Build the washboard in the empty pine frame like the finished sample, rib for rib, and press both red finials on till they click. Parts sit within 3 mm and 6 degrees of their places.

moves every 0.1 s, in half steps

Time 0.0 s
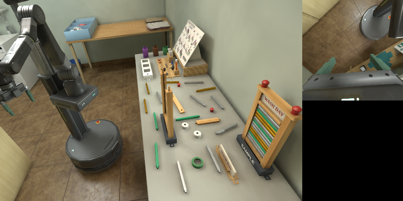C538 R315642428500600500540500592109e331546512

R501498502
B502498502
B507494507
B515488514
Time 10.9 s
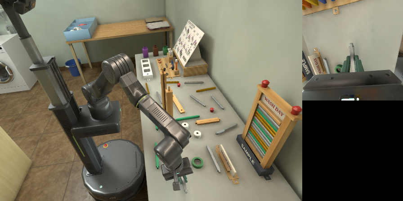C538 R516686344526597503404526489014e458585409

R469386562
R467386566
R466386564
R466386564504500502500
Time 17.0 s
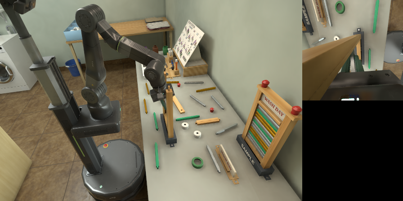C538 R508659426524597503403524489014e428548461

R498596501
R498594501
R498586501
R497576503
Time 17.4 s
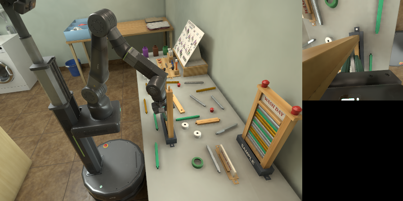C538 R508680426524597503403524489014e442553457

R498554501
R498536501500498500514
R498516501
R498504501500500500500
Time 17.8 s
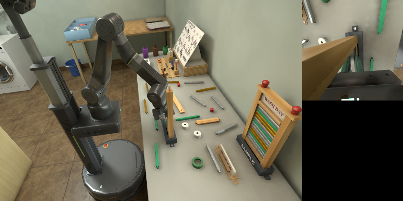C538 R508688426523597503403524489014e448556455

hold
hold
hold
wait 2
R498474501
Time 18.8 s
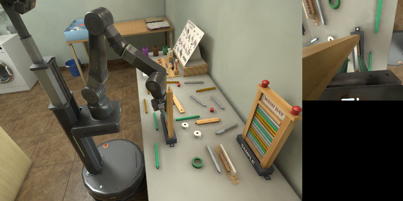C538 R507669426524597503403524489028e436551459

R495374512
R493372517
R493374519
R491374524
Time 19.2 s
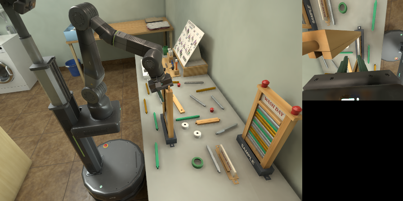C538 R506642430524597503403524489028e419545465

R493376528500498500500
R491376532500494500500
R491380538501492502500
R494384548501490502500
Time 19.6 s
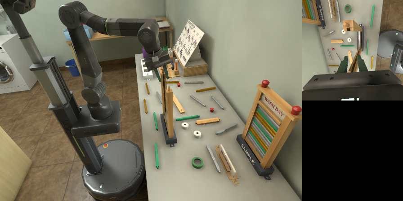C538 R504616437523597504404523485028e407543469

R506394558500490500500
R534434574502488499500
R558482584502488499500
R576534580500488500500
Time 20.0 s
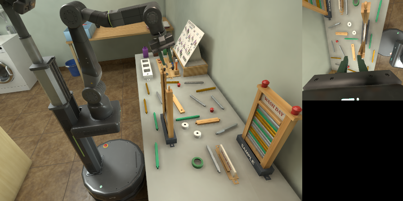C538 R513605453523597505406524477028e407543470

R579566572500488500500
R577584560502488499500
R573592553502486499500
R571596547502486499500
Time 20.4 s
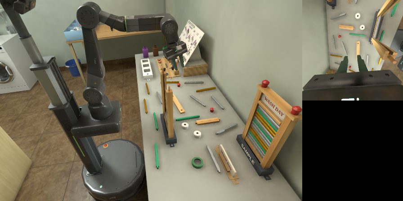C538 R529623465522597508408524468028e424546472

R569598545502488499500
R568598544502488499500
R568600544500488497500
R567600542500488497500
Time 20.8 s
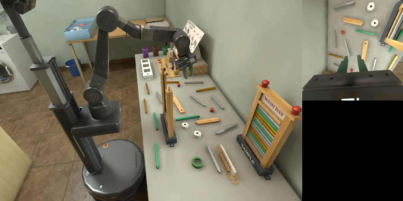C538 R544644475522597510412524460028e442552475

R564602539500488497500
R561604539500488497500
R556604536500490497500
R548600530502492499500
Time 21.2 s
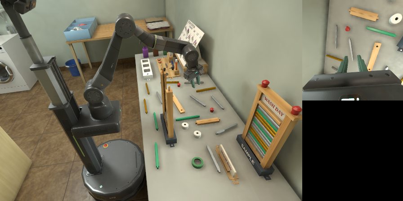C538 R557666483522597512415525453028e461563480

R537590524502494499500
R523570514500496497500
R511548506500496497500
R504522502
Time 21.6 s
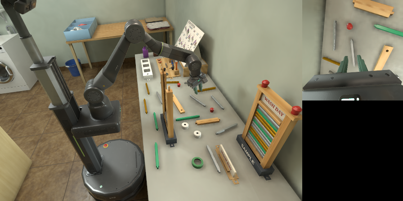C538 R562680486522597513417525450028e471572482

R500506500
hold
hold
R499498498
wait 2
R497498497
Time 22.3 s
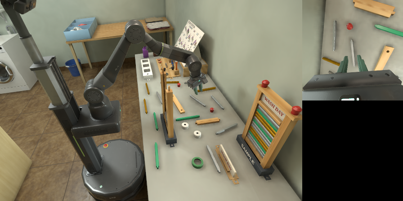C538 R562680486522597513417526450028e471572482

hold
hold
hold
R503522503
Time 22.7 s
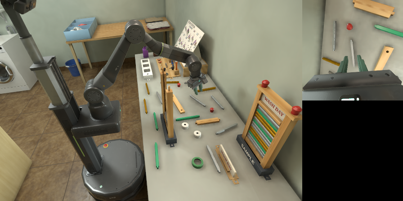C538 R562680486522597513417526450028e471572482

R508548506
R515572511
R518580511500498500500
R515576511
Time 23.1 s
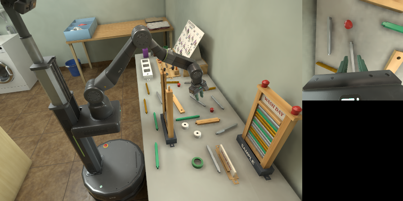C538 R565696488522597513418525449028e479580484

R512562508
R508544506502500499500
R507530505
R501514502
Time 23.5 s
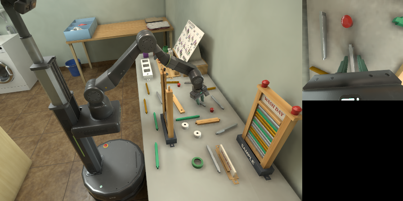C538 R567705489522597514418526450028e484587485

hold
hold
R500498500500500500472
hold
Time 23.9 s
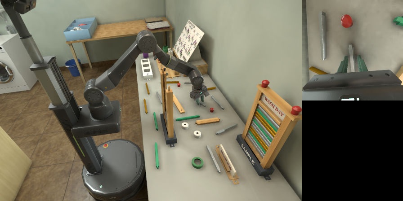C538 R568705489522597514418526450028e484587485

hold
R497498500
hold
hold
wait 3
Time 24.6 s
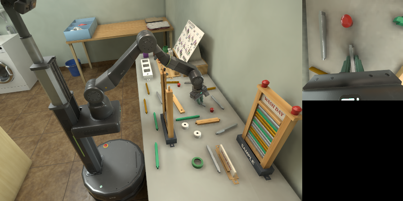C538 R567705489522597514418526450014e484587485

R497474500
R495446497
R484416485
R474400470
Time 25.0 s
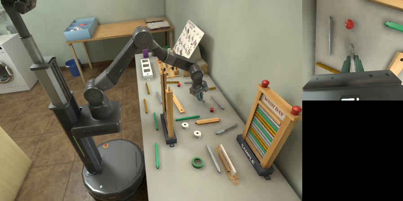C538 R565693487522597514418526450014e480581484

R464390459
R456390453
R454390450
R452390449500502500500
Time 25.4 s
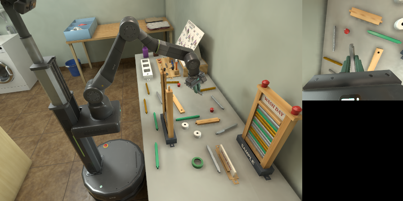C538 R557669477522596514418526450014e466567478

R451392447500508503500
R450392446500512503500
R451392447501514502500
R451392447501514502500
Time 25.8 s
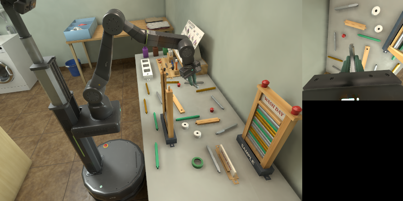C538 R546646466523597513413526457014e450556473

R451392447501516502500
R451394447500518503500
R450394446500518503500
R448396444501518502500
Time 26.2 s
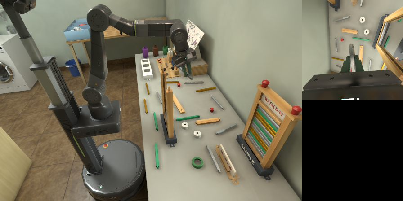C538 R536624454523597510408525469014e435549469

R444400440501518502500
R440404438501518502500
R433414433501516502500
R427430426501516502500
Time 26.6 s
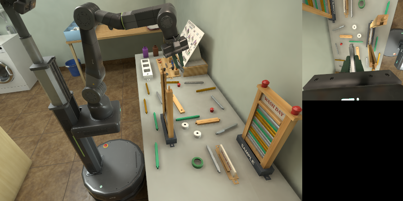C538 R523604440524597508405525481014e423546467

R420460421501514502500
R421490423501512502500
R438518442500510503500
R461536465498506501500
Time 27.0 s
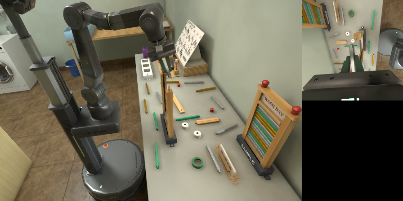C538 R508604426523597507404524489014e413544466

R484536485
R495524497
hold
R500502503
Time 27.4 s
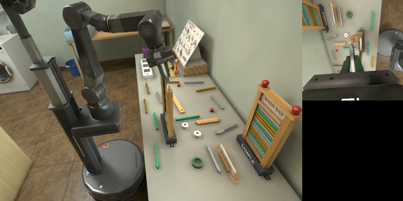C538 R507608425523597507403524490014e413544466

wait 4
R500500503
hold
hold
hold
R498514504
R498530504500502500500
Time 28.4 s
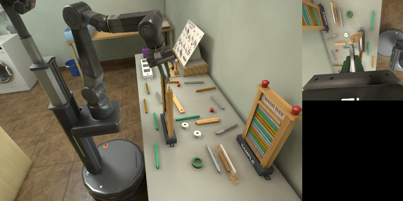C538 R508610425523597507403524490014e413544466

R498534504
R498528504
R500522503
R498518501
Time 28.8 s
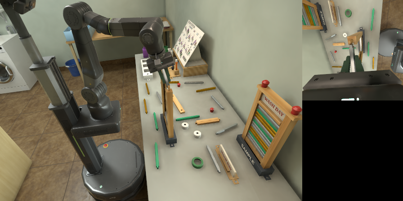C538 R508616426523597507403524491014e413544466

R500512497
R500506494
R499504496497500500500
R499504498494500500500
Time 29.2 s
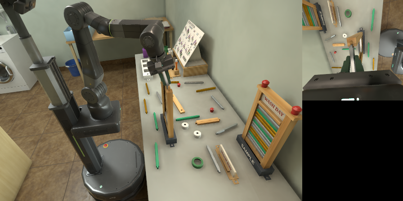C538 R508618425523597506403524490014e414544465

R497504503494500500500
R498504504496500498500
hold
hold
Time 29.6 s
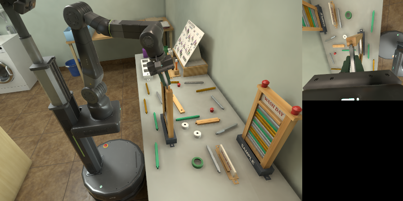C538 R508619425524597503404524489014e413544466

hold
R498520501
R498542501
R500566500
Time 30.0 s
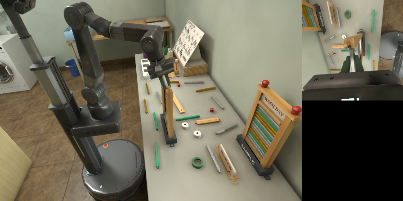C538 R508625425524597503404524489014e414544466

R498580501
R498590501
R498592501
R498592501
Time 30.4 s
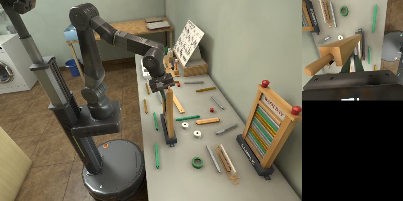C538 R508645425524597503404524489014e420545464

R498592501
R498592501
R498592501
R497592503
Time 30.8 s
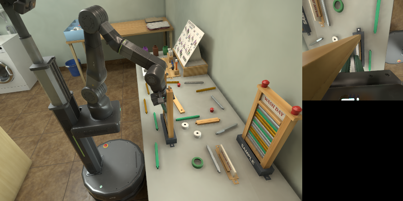C538 R508665425524597503403524490014e430548460

R497590503
R498580501
R498568501
R497550503
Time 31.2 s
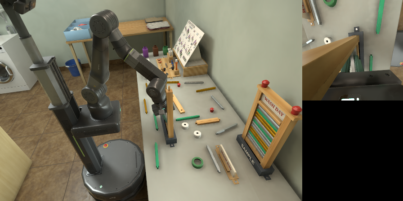C538 R508682425524597503403524489014e442553457

R498532501500500500514
R498516501
hold
hold
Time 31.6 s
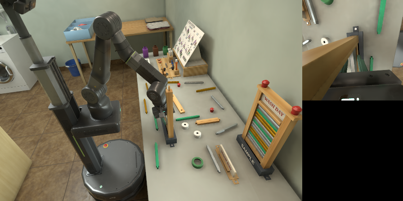C538 R508685426524597503403524489028e446555456

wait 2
R498474501
R494450500
R469434495
R441434485
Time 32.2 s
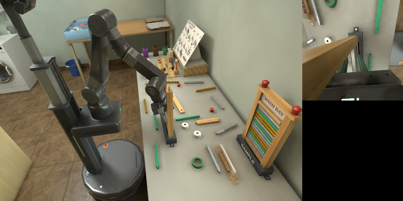C538 R506676425524597503404524489028e438551458

R420446464
R414468442
R429494416500504500500
R450514398499506498500
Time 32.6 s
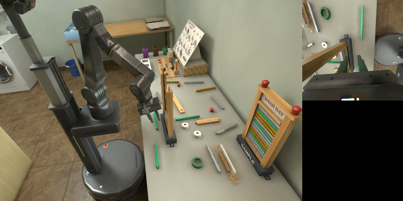C538 R489669413525597503404525491028e425547456

R467528387499506498500
R474534389500506500500
R480534398500506500500
R481530412499506498500
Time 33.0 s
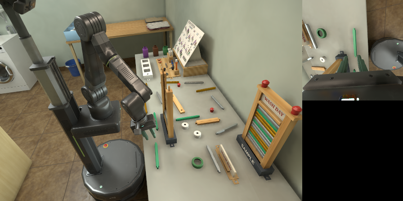C538 R483675390525597502403526495028e431552442

R488524438
R494518463
R497510484
hold
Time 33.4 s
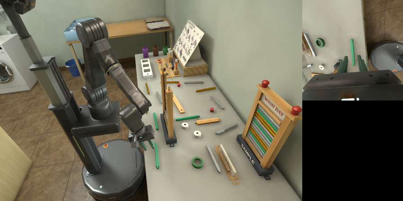C538 R482680380526597502404526496028e434555435

hold
hold
hold
R507522502
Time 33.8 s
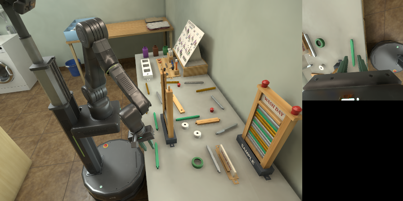C538 R482680380526597501404526496028e434555435

R514548504
R520572504
R522582504
R522578504
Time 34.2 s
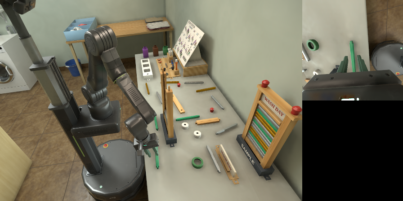C538 R486696381526597502403526496028e442562428

R517564504
R511546504
R507532502
R504516502
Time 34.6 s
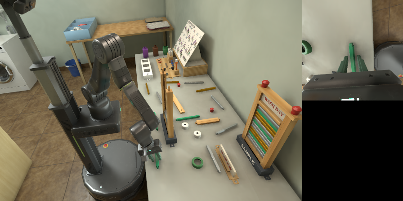C538 R489705381526597501403526496028e450569423

hold
R498498501500500500472
hold
hold
hold
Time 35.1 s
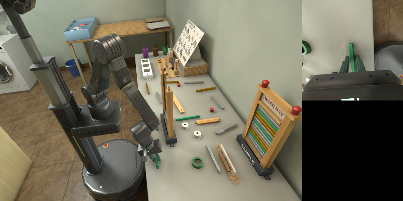C538 R489705381526597502403526496015e450569423

hold
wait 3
R498472501
R500442503
R498408504
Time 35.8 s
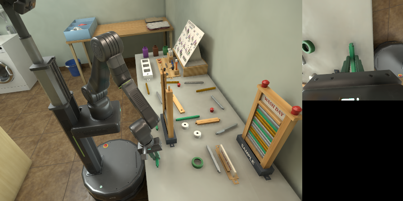C538 R489700381526597501403526496014e447566426

R500388506
R502372509500498500500
R505368514
R507368520503498500500
